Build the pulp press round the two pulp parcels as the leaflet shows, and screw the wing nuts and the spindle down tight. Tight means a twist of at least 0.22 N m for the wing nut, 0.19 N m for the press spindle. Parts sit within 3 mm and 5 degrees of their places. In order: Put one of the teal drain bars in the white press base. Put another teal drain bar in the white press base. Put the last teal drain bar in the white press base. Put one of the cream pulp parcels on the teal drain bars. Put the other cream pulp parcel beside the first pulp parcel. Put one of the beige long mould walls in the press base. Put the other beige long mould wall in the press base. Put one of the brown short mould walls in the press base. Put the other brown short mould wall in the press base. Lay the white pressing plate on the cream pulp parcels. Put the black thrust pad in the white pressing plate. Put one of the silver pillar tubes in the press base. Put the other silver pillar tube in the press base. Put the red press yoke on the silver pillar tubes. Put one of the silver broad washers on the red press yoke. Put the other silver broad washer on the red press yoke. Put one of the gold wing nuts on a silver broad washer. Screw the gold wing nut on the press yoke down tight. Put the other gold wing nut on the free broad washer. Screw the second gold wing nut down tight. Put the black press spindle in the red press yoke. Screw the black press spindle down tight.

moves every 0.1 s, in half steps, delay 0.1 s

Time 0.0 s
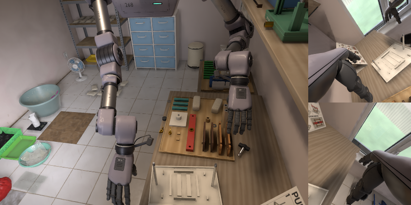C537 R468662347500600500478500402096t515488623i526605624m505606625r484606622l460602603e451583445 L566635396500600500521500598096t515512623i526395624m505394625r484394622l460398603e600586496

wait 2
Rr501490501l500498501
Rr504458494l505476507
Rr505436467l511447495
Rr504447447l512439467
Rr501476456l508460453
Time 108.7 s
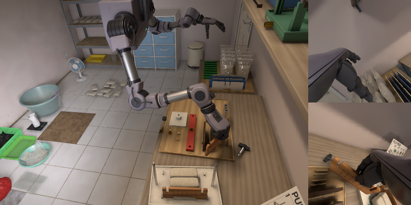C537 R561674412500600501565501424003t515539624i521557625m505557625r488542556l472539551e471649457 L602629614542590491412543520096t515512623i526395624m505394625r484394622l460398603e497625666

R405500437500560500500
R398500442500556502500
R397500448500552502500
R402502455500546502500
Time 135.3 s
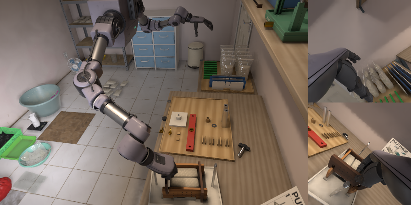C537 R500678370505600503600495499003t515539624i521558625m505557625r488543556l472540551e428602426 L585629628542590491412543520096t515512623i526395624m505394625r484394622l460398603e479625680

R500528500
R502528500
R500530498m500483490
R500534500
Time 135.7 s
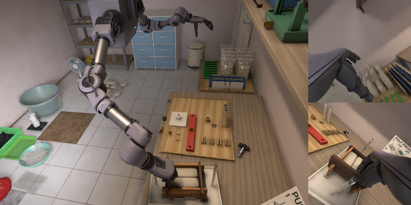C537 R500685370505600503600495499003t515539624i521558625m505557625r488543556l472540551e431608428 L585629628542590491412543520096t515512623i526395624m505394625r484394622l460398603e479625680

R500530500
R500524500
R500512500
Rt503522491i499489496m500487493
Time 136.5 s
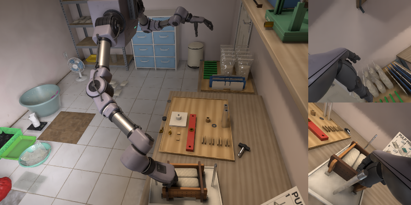C537 R500691370505600503600495499006t515538624i522559625m505558625r488543556l472540551e436613431 L585629628542590491412543520096t515512623i526395624m505394625r484394622l460398603e479625680

Rt500500499i500501500
Rt500498500i500503500m500503500
Rt500493500i501505500m500505500r500499503l500499502
Rt500493500m500505500r500499505l501498505
Rt500495500i500502500m500503500r500499505l501498506
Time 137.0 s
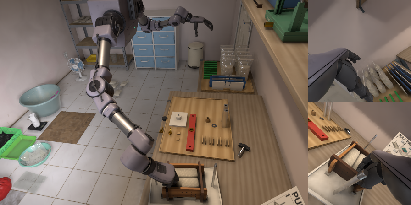C537 R500691370505600503600495499014t515533624i522563625m505562625r488542557l472539552e436613431 L585629628542590491412543520096t515512623i526395624m505394625r484394622l460398603e479625680

Ri500499500r500499506l500499505
Rr500499505l500500504
Rr500499504
hold
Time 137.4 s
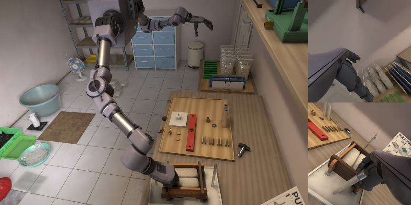C537 R501691370505600503600495499019t515530624i522564625m505564625r489541564l473538558e436613431 L585629628542590491412543520096t515512623i526395624m505394625r484394622l460398603e479625680

hold
R500478500
R500456498t500497500i500503500m500502500r500500501
R498434498t500494500i501506500m500506500
R507424505500498500500t500491500i501509500m500509500
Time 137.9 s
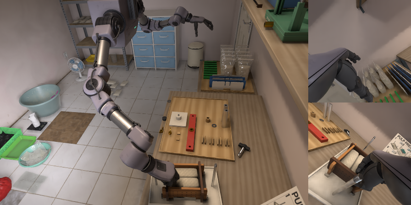C537 R501687370505600503600495499019t515530624i522564625m505564625r489540566l473538559e433610429 L585629628542590491412543520096t515512623i526395624m505394625r484394622l460398603e479625680

R537438531500492500500t500489500i501511500m500511500
R570464556500486500500t500489500i501511500m500510500
R587488572500482500500m500507500
R589498574500480500500
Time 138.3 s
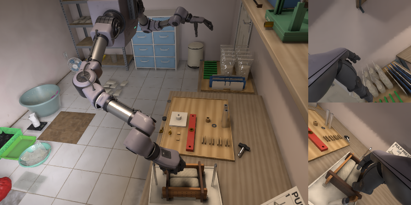C537 R508675376504600502600496505043t515518624i523576625m505576625r489540566l473538559e428602426 L585629628542590491412543520096t515512623i526395624m505394625r484394622l460398603e479625680

R586502579500480500500i500501500
R579504586500478502500
R563508596500478502500
R549510606500476500500
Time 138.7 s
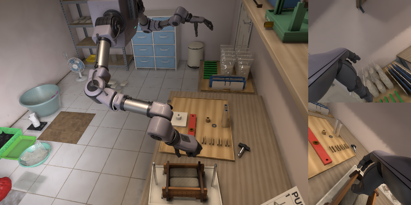C537 R525675393503600503598497520050t515514624i523579625m505579625r489540566l473538559e436615432 L585629628542590491412543520096t515512623i526395624m505394625r484394622l460398603e479625680

R528516612498476500500
R511518615498476500500
R498520617500476500500
R492520618500476500500
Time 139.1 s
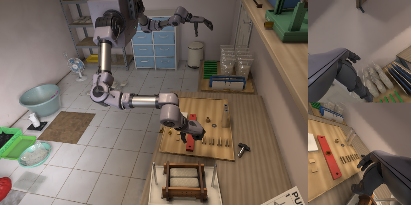C537 R532678417502600501593498536051t515514624i523579625m505579625r489540566l473538559e435624438 L585629628542590491412543520096t515512623i526395624m505394625r484394622l460398603e479625680

R490520616500478502500
R489520614500478502500
R491520614500478500500
R488522616500476500500
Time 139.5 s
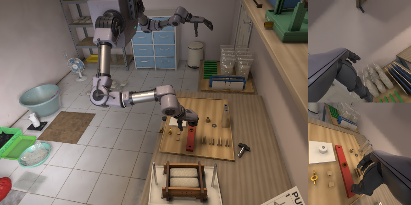C537 R530682441501600501586499551051t515514624i523579625m505579625r489540566l473538559e431633446 L585629628542591491412543520096t515512623i526395624m505394625r484394622l460398603e479625680

R488522616500476502500
R488520616500476502500
R492518608500478502500
R492516594500482502500
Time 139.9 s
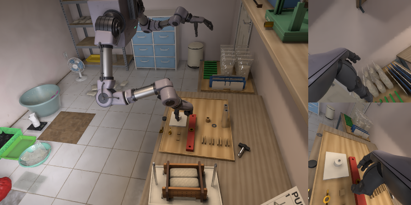C537 R527686466501600500576500566051t515514624i523579625m505579625r489540566l473538559e431646464 L585629628542590491412543520096t515512623i526395624m505394625r484394622l460398603e479625680

R494512574500486500500
R496508550500490500500
R498504524
R501502508
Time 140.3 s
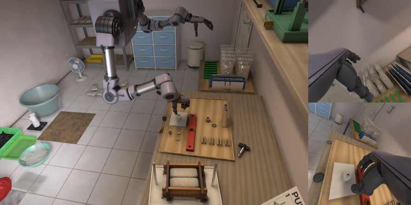C537 R525689482501600500568500573051t515514624i523579625m505579625r489540566l473538559e433654482 L585629628542590491412543520096t515512623i526395624m505394625r484394622l460398603e479625680

hold
hold
hold
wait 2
R497514504
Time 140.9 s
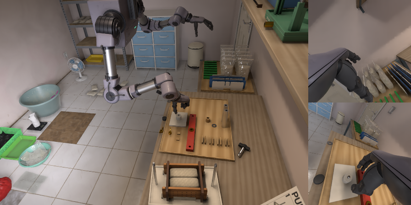C537 R525689483500600500568500574051t515514624i523579625m505579625r489540566l473538559e434654484 L585629628542590491412543520096t515512623i526395624m505394625r484394622l460398603e479625680

R497530508502498500500
R494546513
R494550513
R494546511
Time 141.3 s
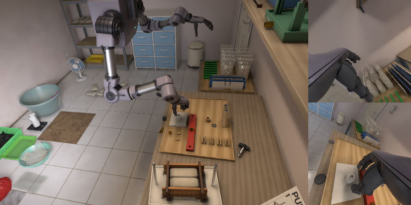C537 R524695485500600501567499574051t515514624i523579625m505579625r489540566l473538559e433655487 L585629628542590491412543520096t515512623i526395624m505394625r484394622l460398603e479625680

R497538506
R498532502
R498526500
R500514500
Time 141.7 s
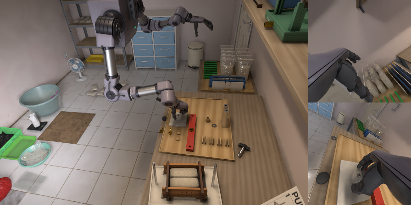C537 R523704486500600501567499574051t515514624i523579625m505579625r489540566l473538559e433655490 L585629628542590491412543520096t515512623i526395624m505394625r484394622l460398603e479625680

hold
hold
Rt500502500i500499500m500498500
Rt500506500i500495500m500495500
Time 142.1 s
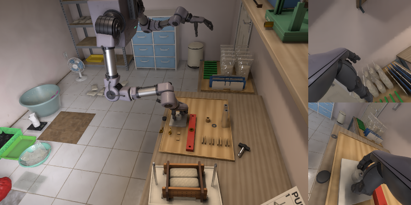C537 R523705486500600501567499574051t515514624i523579625m505579625r489540566l473538559e433655491 L585629628542590491412543520096t515512623i526395624m505394625r484394622l460398603e479625680

Rt500509500i499492500m500492500
R500502500t500511500i499489500m500490500
Rt500502500i500499500m500499500
Rt501514497i500494499m500493498r500500498l500500499
